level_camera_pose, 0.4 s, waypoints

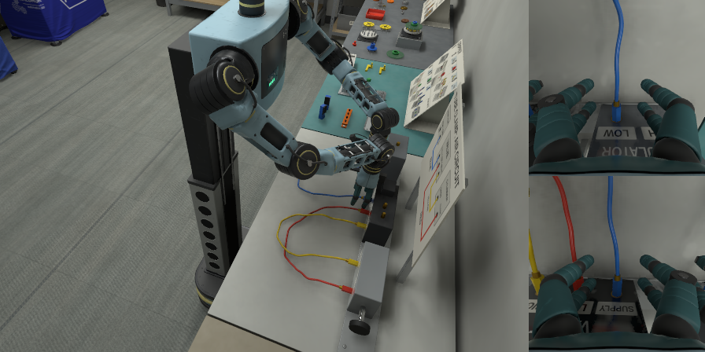R 346 891 770, -4 100 1, 31 0 95, 60, tips 19 -38 131, 19 38 131, -19 39 131, -19 -39 131. L 396 888 911, -5 100 1, 37 0 93, 61, tips 19 39 131, 19 -38 131, -19 -39 131, -19 39 131. Base. Camera 949, 1 72 69, 100 -2 0
R586723442496600501531500595060t500500500i500500500m500500500r500500500 L599722478495600501537500593061t500500500i500500500m500500500r500500500 B500500500

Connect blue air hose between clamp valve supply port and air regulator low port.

R586720442496600501531500595064t500497500i500502500m500502500r500498500 L599719478495600501537500593064t500501500i500498500m500499499r500502500
